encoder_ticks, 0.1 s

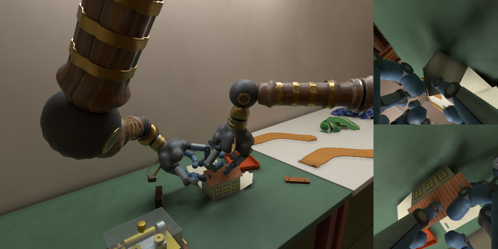R joints 16 33 -86 89 22 -80 45, 554 149 96, 23 12 -97, 87 43 26, 13, tips 0 1 179, 35 0 132, 0 34 132, -34 0 132. L joints 70 34 -88 71 83 -84 -104, 558 230 77, -15 -73 -67, 14 65 -74, 15, tips 0 0 179, 34 0 132, 0 -35 133, -34 0 132. Torso joints 595. Base. Camera -136 342 496, 95 -9 -31, -11 -99 -5
2229,2418,1068,3059,2300,1136,2555,13,0,1,179,35,0,132,0,34,132,-34,0,132,2841,2433,1052,2858,2994,1097,869,15,0,0,179,34,0,132,0,-35,133,-34,0,132,595,0,0,2048

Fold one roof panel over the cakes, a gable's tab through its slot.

2227,2417,1069,3051,2299,1143,2553,18,0,-4,181,35,0,132,0,34,133,-34,0,132,2839,2433,1053,2857,2995,1097,868,15,0,0,178,34,0,132,0,-35,133,-34,0,132,595,0,0,2048
